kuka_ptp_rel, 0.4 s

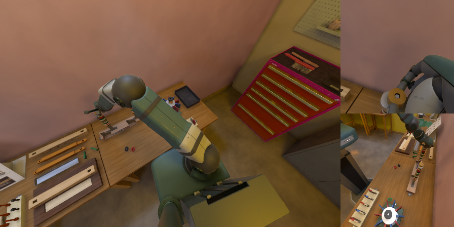R joints -40 50 89 -4 42, 576 474 291, -6 47 -88, 99 14 0, 12, tips 17 28 106, 18 65 108, 7 44 64. Torso joints 780. Base. Camera 5 150 978, 51 -18 -84, -33 -94 0

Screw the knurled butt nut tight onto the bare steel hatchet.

PTP_REL {A1 -0.19, A2 0.60, A3 -4.05, A4 6.96, A5 -11.02}
GRIP(18.9)
SET_thumb({thumb_x -1.0, thumb_y -8.4, thumb_z 1.5})
SET_index({index_x -0.4, index_y 10.7, index_z 2.4})
SET_middle({middle_x 0.0, middle_y -1.2, middle_z 1.6})
